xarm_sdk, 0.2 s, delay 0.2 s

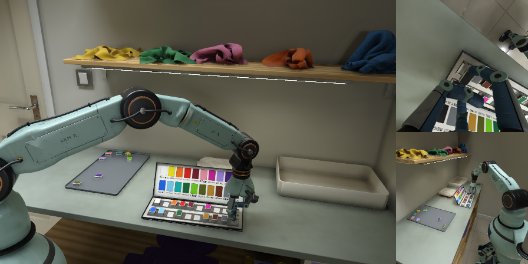R 346 -556 863, 0 1 -100, -6 100 1, 34, tips 0 28 102, 21 11 146, -20 10 145. Base. Camera -494 -592 1476, 91 20 -36, 22 -98 2
arm.set_servo_cartesian([346.4, -555.8, 862.5, 179.4, 0.0, -176.3])
arm.set_gripper_position(202)
arm.move_thumb(0.0, 28.4, 102.4)
arm.move_index(21.3, 10.5, 146.4)
arm.move_middle(-19.9, 10.5, 145.4)
base.move(0.0, 0.0, 0.0)

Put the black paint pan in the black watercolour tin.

arm.set_servo_cartesian([344.9, -557.2, 850.9, 180.2, -0.1, -176.8])
arm.set_gripper_position(113)
arm.move_thumb(0.0, 28.3, 102.2)
arm.move_index(11.0, 9.5, 142.7)
arm.move_middle(-9.9, 9.9, 141.8)
base.move(0.0, -0.2, 0.0)
